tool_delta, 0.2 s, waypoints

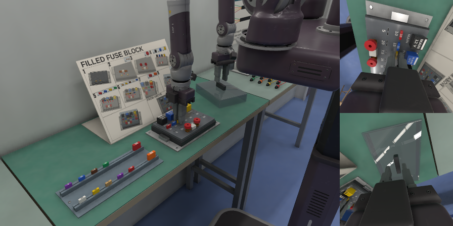R 236 463 1142, 0 100 -1, 89 0 45, 32. L 39 498 848, 0 100 0, -72 -1 69, 12. Base. Camera 554, 0 49 87, 100 -1 0

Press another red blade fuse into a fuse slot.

R500500500500500500500 L509498482 B500500500
